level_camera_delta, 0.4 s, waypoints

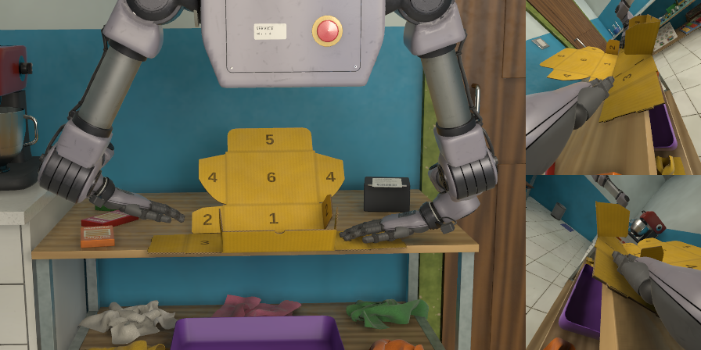R 270 536 1787, -34 93 12, -92 -36 15, 30, tips 56 104 74, 30 143 97, 5 153 102, -20 144 98, -44 122 85. L -278 481 1781, 15 97 17, -87 21 -44, 29, tips 55 -104 74, 30 -143 96, 5 -153 101, -20 -145 97, -44 -122 85. Base. Camera 1309, 0 18 98, 100 1 0

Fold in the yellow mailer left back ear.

R505511496498501493486i498484514m500486513r501500500l500500500 L503524576529500504501t500500500i500500500m500499499r500500500l500500500 B500500500
